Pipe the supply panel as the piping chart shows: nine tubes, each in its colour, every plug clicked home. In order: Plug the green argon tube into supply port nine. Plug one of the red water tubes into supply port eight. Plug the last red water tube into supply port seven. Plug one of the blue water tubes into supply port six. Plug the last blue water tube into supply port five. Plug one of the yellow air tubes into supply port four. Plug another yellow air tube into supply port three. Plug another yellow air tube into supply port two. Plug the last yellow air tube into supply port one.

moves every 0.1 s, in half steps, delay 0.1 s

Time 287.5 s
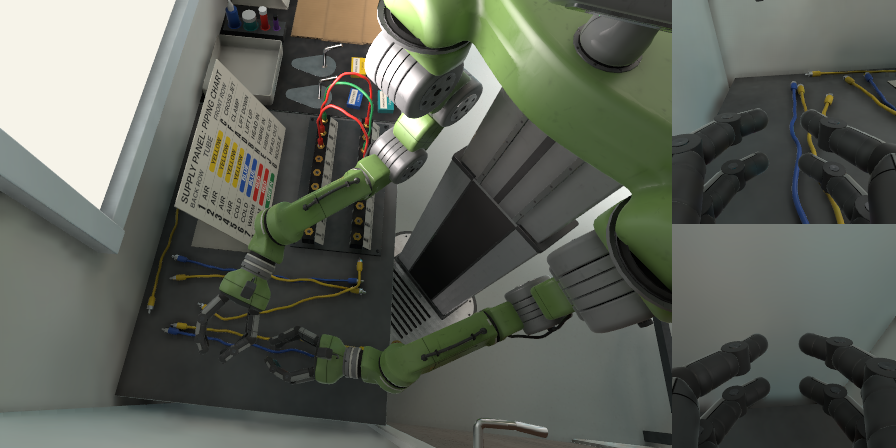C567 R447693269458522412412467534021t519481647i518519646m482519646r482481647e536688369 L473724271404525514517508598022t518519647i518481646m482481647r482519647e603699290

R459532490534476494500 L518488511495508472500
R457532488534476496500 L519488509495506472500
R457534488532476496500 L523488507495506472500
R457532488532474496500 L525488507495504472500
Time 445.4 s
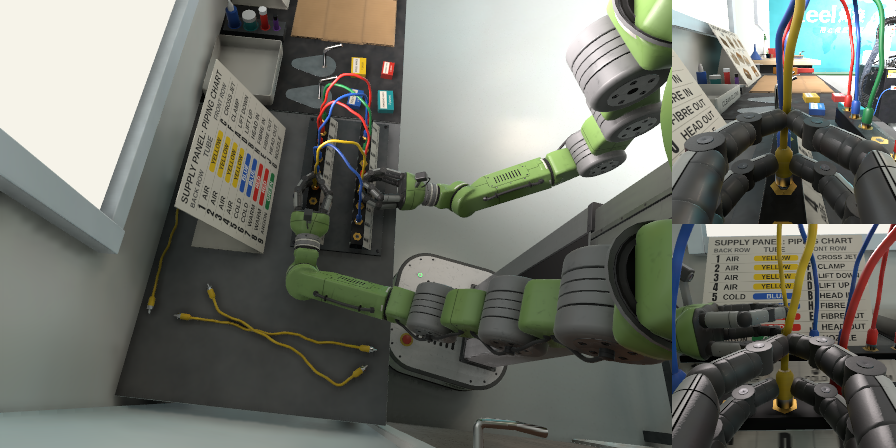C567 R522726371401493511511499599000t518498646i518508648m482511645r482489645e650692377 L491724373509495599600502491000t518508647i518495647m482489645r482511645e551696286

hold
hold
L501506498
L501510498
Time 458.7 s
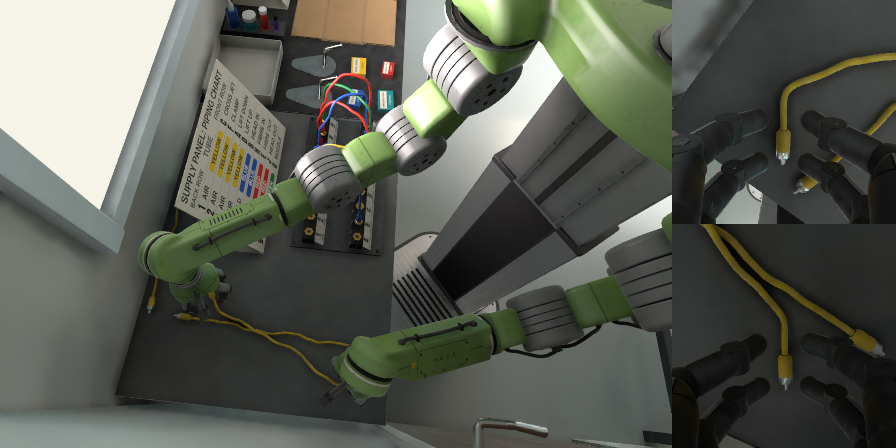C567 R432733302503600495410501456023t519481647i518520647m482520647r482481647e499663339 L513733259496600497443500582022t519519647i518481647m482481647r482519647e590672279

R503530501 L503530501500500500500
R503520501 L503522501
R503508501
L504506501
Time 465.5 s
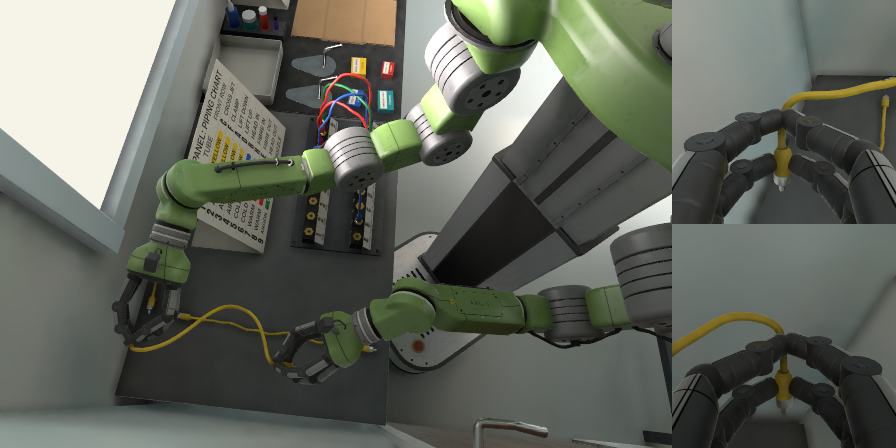C567 R422670272470524407407472523000t519498645i518506648m482510646r482488646e511668354 L479693262413536468476525594000t519503646i518493647m482488645r482511645e610684283

R531478485472530504500e539518501 L491478488505516526500e508524504
R535492498472528506500 L493482492506516523500
R542504510472530506500 L494484496506516521500
R551508522472532506500 L497484497505514519500
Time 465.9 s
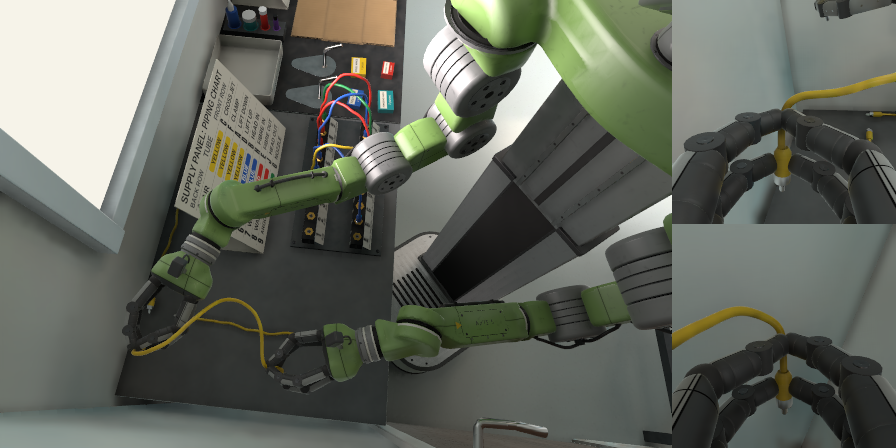C567 R427666270452506413414477546000t519498645i518506648m482510646r482488646e525673355 L477688261404521480484518597000t519503646i518493647m482488645r482511645e612688284

R556512531475532507500 L500488500504512518500
R559512538477532506500 L503490501505510515500
R559512545479534506500 L501490504507510514500
R559512546481534505500 L499492504507510514500
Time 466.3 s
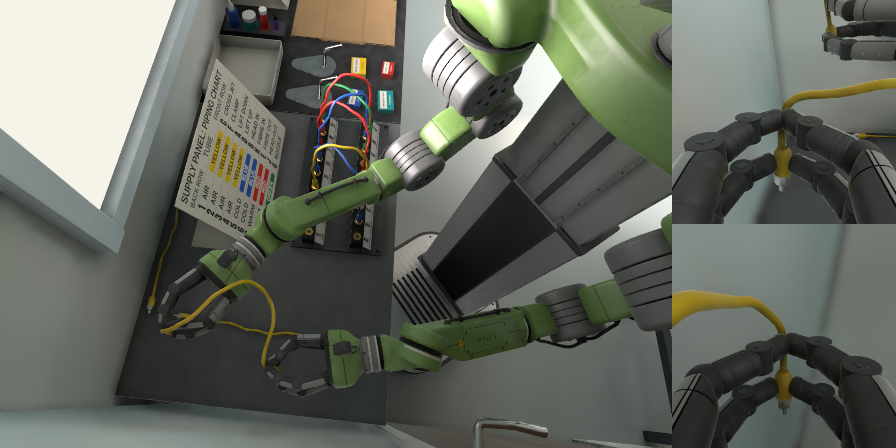C567 R438668277433490427428484568000t519498645i518506648m482510646r482488646e544681361 L476686261401510489490513599000t519503646i518493647m482488645r482511645e613689285

R563508545482536502500 L499494503507508512500
R567500544484538502500e556478548 L499492503507508512500
R571490544487538500500e543460548 L499492503506508511500
R576482540489538500500e528468547 L499490503508506510500
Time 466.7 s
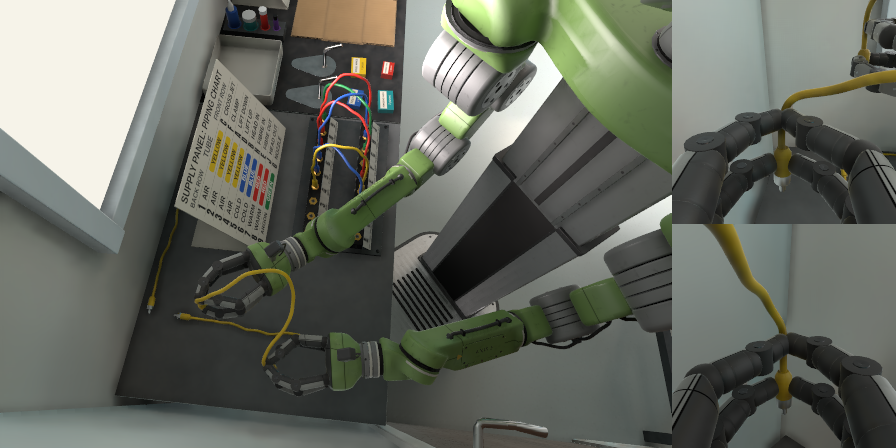C567 R450668287416481449449493586000t519498645i518506648m482510646r482488646e558681371 L476684262400501496496507600000t519503646i518493647m482488645r482511645e612693285

R583478536492540496500e509490543 L496490501508504510500e496506499
R587474530494540496500 L493488498508504510500
R586476520496536495500e488494515 L493486498507504508500e488514496
R576478511498530494500 L493486498506502506500
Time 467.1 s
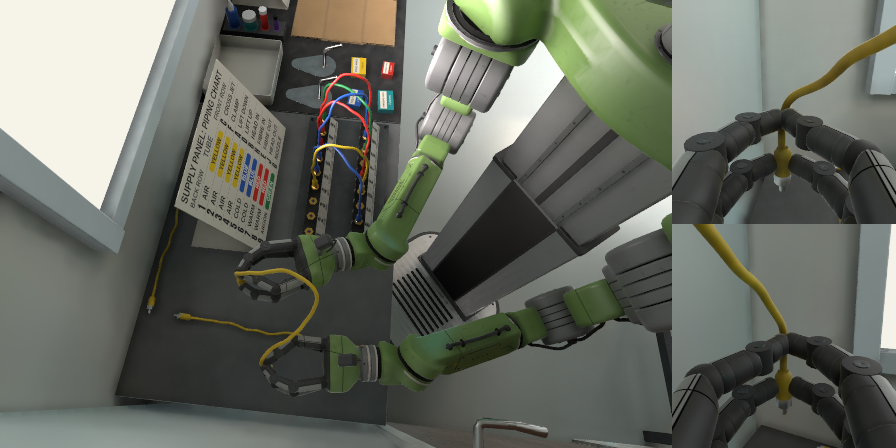C567 R467663296405482474474499596000t519498645i518506648m482510646r482488646e561676380 L474681262400494499499501600000t519503646i518493647m482488645r482511645e610695284

R555486504499522496500 L497490499504502505500
R528492501 L500492500
R510498498500504500500
hold
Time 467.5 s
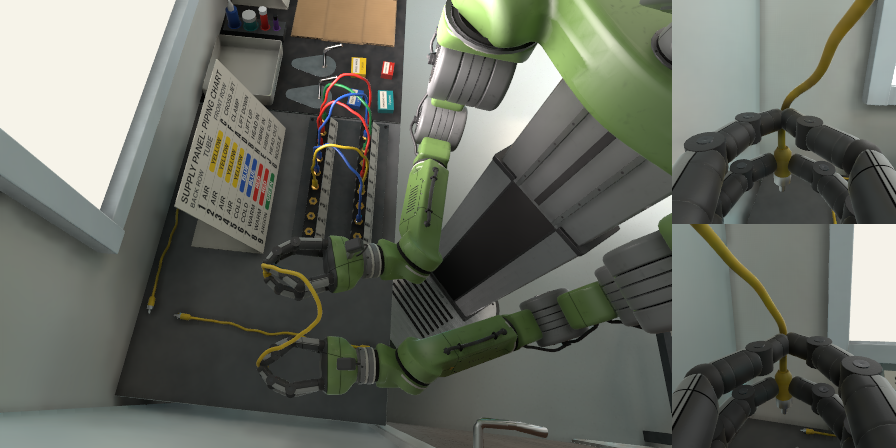C567 R476661297402484486486501599000t519498645i518506648m482510646r482488646e557675380 L473680261400491500500499600000t519503646i518493647m482488645r482511645e609697284

hold
hold
hold
hold
B499501495
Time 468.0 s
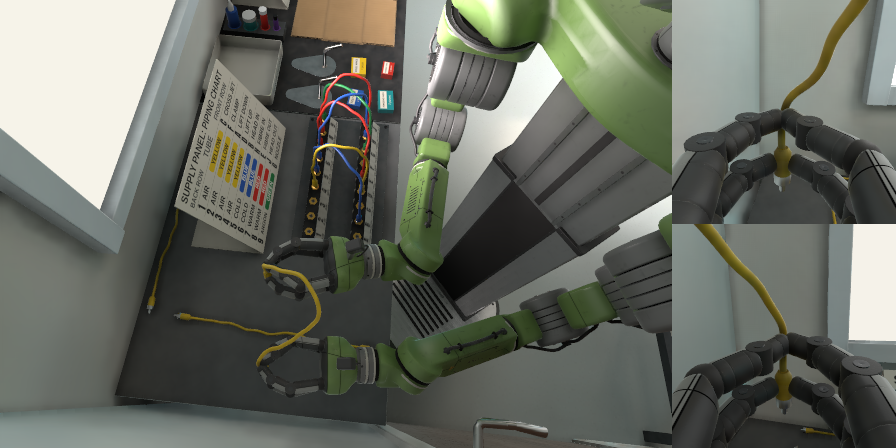C567 R476661297402485486486501599000t519498645i518506648m482510646r482488646e557675380 L473680261400491500500499600000t519503646i518493647m482488645r482511645e609697284

B498503485
R503498501 B496506473
B494509462
B492512451
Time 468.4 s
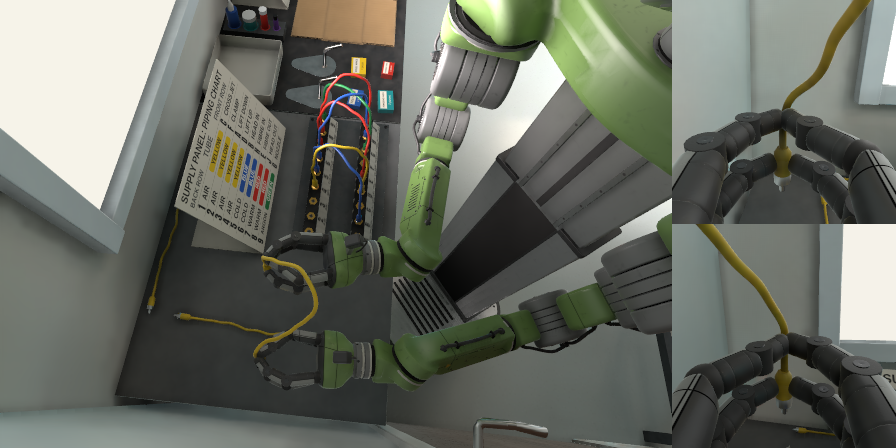C567 R476662301402485490490501599000t519498645i518506648m482510646r482488646e560675381 L472680266400492504504499600000t519503646i518493647m482488645r482511645e608697283

B492514442
L504498498 B491515434
B490517428
B489518424
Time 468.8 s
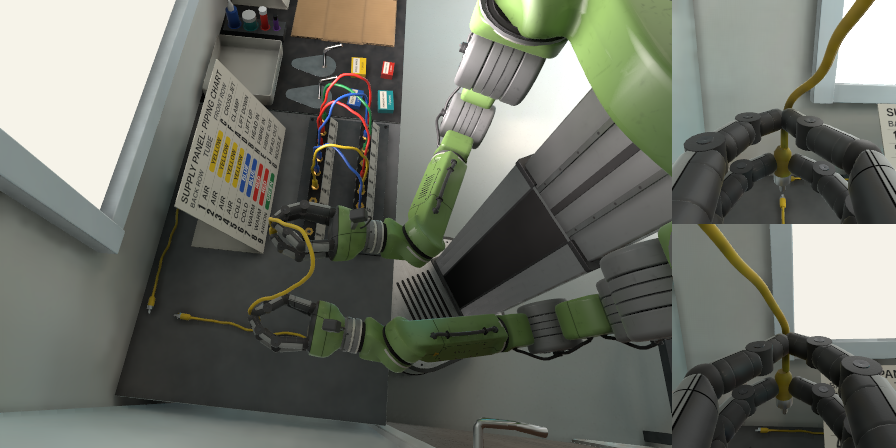C567 R478661318401485506506501600000t519498645i518506648m482510646r482488646e574675383 L468680284402491520520499598000t519503647i518493647m482488645r482511645e605697279

B489519420
B489519418
B488519419
B488518421
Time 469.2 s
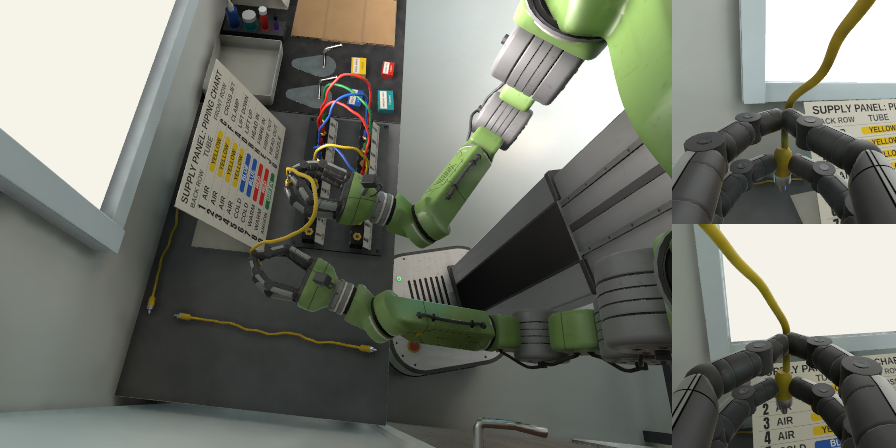C567 R485661341405485529529501596000t519498645i518506648m482510646r482488646e593675382 L467680310410491542542499591000t519503647i518494647m482488645r482511645e599697274

B489517425
B491516429
B491515436
B492513445
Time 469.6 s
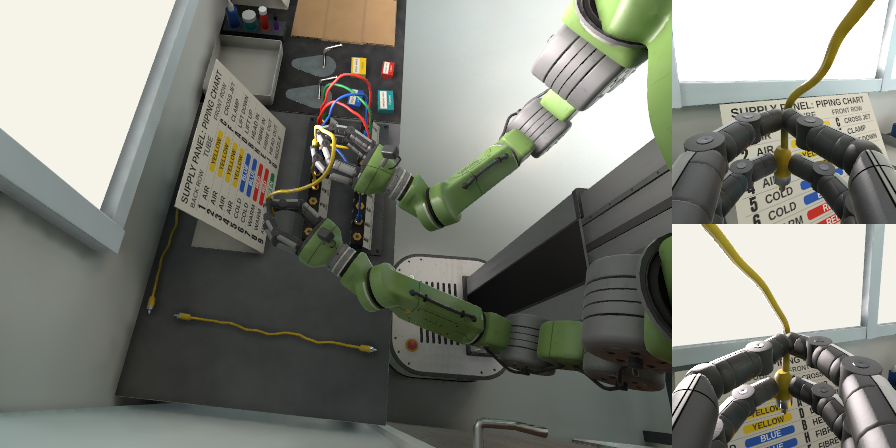C567 R497661362414485549549501587000t519498645i518506648m482510646r482488646e611675378 L473680335421491561561499579000t519504647i518494647m482488645r482511645e593697271

B493511454
B495508464
B496505476
B498503488
